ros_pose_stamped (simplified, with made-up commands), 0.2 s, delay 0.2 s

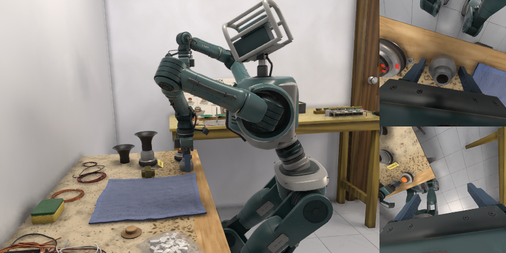R 352 -347 319, 0 0 -100, 0 -100 0, 110. L 325 5 17, 1 0 -100, -20 98 0, 76. Base. Camera 185 1216 422, 10 -98 -20, -99 -9 -4
right_pose: {position: {x: 0.3517, y: -0.3474, z: 0.3193}, orientation: {x: -1.000, y: 0.000, z: 0.000, w: 0.000}}
right_gripper: {position: 0.1100}
left_pose: {position: {x: 0.3254, y: 0.0052, z: 0.0166}, orientation: {x: -0.099, y: 0.995, z: -0.002, w: 0.004}}
left_gripper: {position: 0.0764}
base: {forward: 0.0000, left: 0.0000, turn_left: 0.000}

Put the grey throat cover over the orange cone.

right_pose: {position: {x: 0.3516, y: -0.3474, z: 0.3192}, orientation: {x: -1.000, y: 0.000, z: 0.000, w: 0.000}}
left_pose: {position: {x: 0.3264, y: 0.0051, z: 0.0159}, orientation: {x: -0.099, y: 0.995, z: -0.002, w: 0.005}}
left_gripper: {position: 0.0484}
base: {forward: -0.0001, left: 0.0001, turn_left: 0.000}
